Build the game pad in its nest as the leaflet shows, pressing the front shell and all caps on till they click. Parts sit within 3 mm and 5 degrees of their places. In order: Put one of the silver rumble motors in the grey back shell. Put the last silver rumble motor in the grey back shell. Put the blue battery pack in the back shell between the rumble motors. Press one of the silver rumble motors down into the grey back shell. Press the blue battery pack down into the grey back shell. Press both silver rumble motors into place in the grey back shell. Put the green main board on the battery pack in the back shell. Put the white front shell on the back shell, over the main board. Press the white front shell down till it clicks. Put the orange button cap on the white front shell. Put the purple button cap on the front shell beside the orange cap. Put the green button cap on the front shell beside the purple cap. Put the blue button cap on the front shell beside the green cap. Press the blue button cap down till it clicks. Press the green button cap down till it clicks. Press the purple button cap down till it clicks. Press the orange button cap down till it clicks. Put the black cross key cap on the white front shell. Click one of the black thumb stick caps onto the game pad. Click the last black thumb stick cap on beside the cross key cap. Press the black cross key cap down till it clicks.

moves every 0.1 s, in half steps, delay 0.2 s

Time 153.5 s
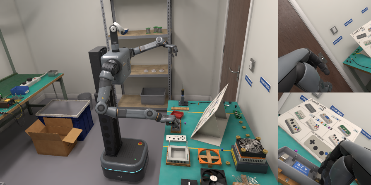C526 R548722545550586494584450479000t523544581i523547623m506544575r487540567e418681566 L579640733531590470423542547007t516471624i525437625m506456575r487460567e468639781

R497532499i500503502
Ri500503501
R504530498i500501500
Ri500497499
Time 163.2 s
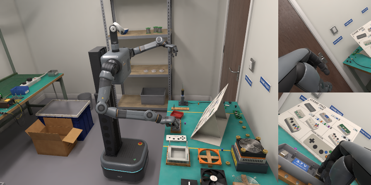C526 R547722544551586493583448479000t523544581i524549624m506544575r487540567e418682567 L578640734531590470423542547007t516471624i525437625m506456575r487460567e468639781

Ri499493498 L507502496
R504528498
R504510498i500496499
R501490502
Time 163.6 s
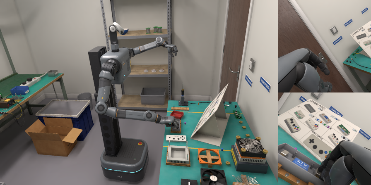C526 R547723544552585494583448479000t523544580i524549624m506544575r487540567e418682567 L578640734531590470423542547007t516471624i525437625m506456575r487460567e468639781

R495486507i500496499
R486488512
R486500508i500499500 L497498499
R493510504i500501500
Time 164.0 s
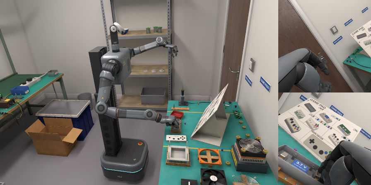C526 R547721545550587494584450479000t523544580i523547624m506544575r487540567e416681566 L579640733531590470423542547007t516471624i525437625m506456575r487460567e468639781

R500528500i500501500
R502536499i500499500
R500532500
hold
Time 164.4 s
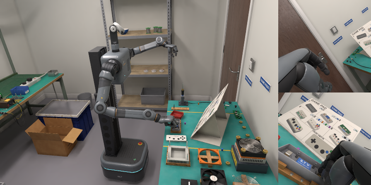C526 R546722546551586493584449479000t523544581i523545623m506544575r487540567e416682568 L578640733531590470423542547007t516471624i525437625m506456575r487460567e468639781

Ri500499500 L507504496
Ri500499500
R504526500 L506502499
R504512500
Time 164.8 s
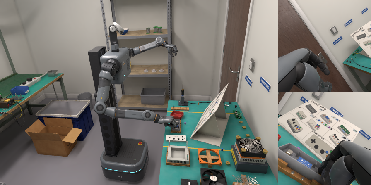C526 R545723546552585493583448480000t523544580i523547624m506544575r487540567e415682569 L578640733531590470423542547007t516471624i525437625m506456575r487460567e468639781

R508498498
R517490493
R522486490i500499500
R514496492 L499498498
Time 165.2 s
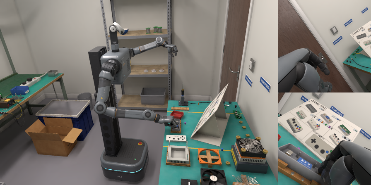C526 R546722546550586494584450479000t523544580i523547624m506544575r487540567e417681567 L578640733531590470423542547007t516471624i525437625m506456575r487460567e468639781

R502512495i500499500 L499500498
R496516497
R493512499
R491514500 L502500499
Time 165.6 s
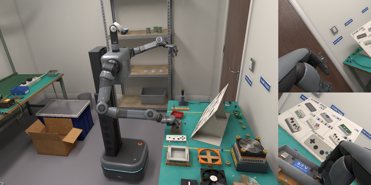C526 R549722545550586494584450479000t523544581i524548624m506544575r487540567e418681566 L578640733531590470423542547007t516471624i525437625m506456575r487460567e468639781

R491514500
Ri500497499
hold
hold
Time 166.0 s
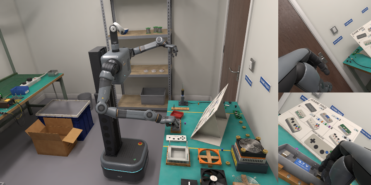C526 R547723545550586494584449479000t523545581i524552625m506544575r487540567e417682567 L578640733531590470423542547007t516471624i525437625m506456575r487460567e468639781

R497498499i500495498
R497486499i499494498
R501486502
R506490503i500497499
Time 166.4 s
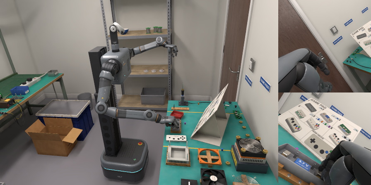C526 R547722545550586494584450479000t523545581i524549624m506544575r487540567e417681566 L579640733531590470423542547007t516471624i525437625m506456575r487460567e468639781

R507500505i500499500 L498500501
R504512503
R500528500
R500534500 L500500500
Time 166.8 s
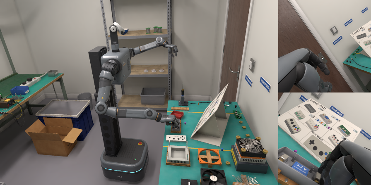C526 R548721545550587494584450479000t523544580i524548624m506544575r487540567e418681566 L579640733531590470423542547007t516471624i525437625m506456575r487460567e468639781

R497530499
R499530498
hold
hold
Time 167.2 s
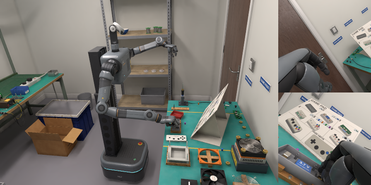C526 R548723546551586493583448480000t523544581i524549624m506544575r487540567e418683568 L578640734531590470423542547007t516471624i525437625m506456575r487460567e468639781

R499508498i500498499
R498488496i500497499
R493484495i500497499
R483488494
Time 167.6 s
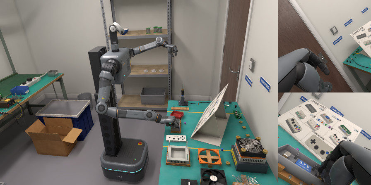C526 R548722546550586494584450479000t523544581i524548624m506544575r487540567e417682566 L578640733531590470423542547007t516471624i525437625m506456575r487460567e468639781

R483500494i500499500 L497498499
R492512498i500499500
R500528500
R503534501i500499500
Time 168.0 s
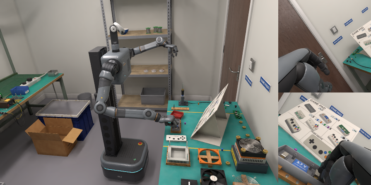C526 R545721544550587494584450479000t523544581i523547624m506544575r487540567e415681566 L578640733531590470423542547007t516471624i525437625m506456575r487460567e468639781

R500530500i500499500
Ri500499500
R504528498 L505502497
hold
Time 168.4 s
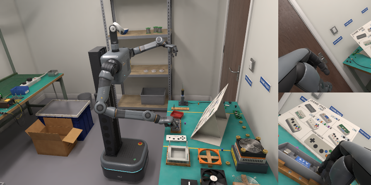C526 R545723545551586493583448479000t523544581i524550625m506544575r487540567e416682568 L578640733531590470423542547007t516471624i525437625m506456575r487460567e468639781

R504524498i500496499 L506502499
R504506498
R504488498i500496498
R511482496
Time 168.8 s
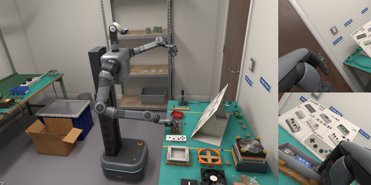C526 R545723545551586494583449479000t523544580i524549624m506544575r487540567e415681567 L578640734531590470423542547007t516471624i525437625m506456575r487460567e468639781

R516486496
R510500497i500501500 L497498499
R502512499 L499500498
R500526500
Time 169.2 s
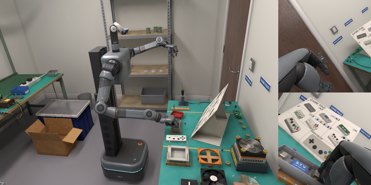C526 R548721544550587494584450479000t523543581i523546623m506544575r487540567e417681565 L579640733531590470423542547007t516471624i525437625m506456575r487460567e468639781

R500534500
R499532498i500502501
hold
hold
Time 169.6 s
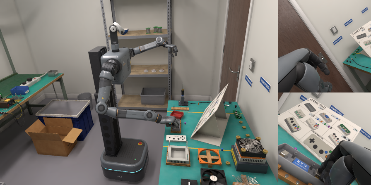C526 R547723544551585493583448480000t523544581i524549624m506544575r487540567e418682567 L578640734531590470423542547007t516471624i525437625m506456575r487460567e468639781

R504530498i500498499 L509502495
R504528498i500497499 L507502496
R504508498 L505502497
R503490501i500497499
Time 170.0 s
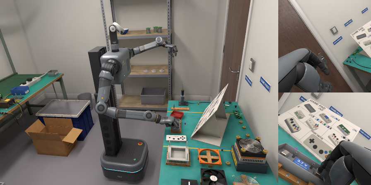C526 R547723544552585494583448479000t523544581i524549624m506544575r487540567e418682567 L578640733531590470423542547007t516471624i525437625m506456575r487460567e468639781

R497486506
R488488511
R484498509i500499500 L497498499
R493510504
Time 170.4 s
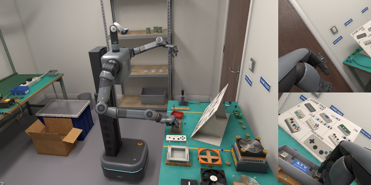C526 R547721545550587494584450479000t523544581i523547624m506544575r487540567e416681566 L579640733531590470423542547007t516471624i525437625m506456575r487460567e468639781

R500528500
R502536499
R500530500
R499530498
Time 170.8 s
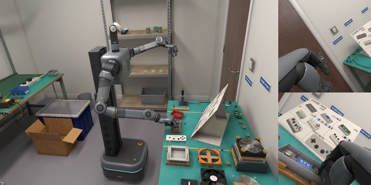C526 R546723546551586494583449479000t523544581i523546623m506544575r487540567e416682569 L578640733531590470423542547007t516471624i525437625m506456575r487460567e468639781

R504530498i500499500 L508502498
L508502498
R504526500i500499499
R504512500
